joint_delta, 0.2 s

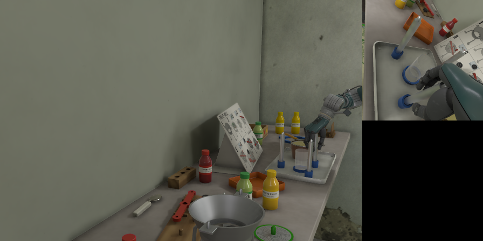R joints 60 27 -81 114 42 -65 36, 443 98 91, -1 -1 -100, 64 77 -1, 25, tips 15 25 124, 24 65 125, 6 65 124, -10 42 58, -22 41 52. Torso joints 731. Base. Camera 218 1755 540, 47 -86 -20, -88 -48 -1

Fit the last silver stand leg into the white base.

R532499524523540463503508t500497500i500505500m500506501r500498504l501499504 B500500500
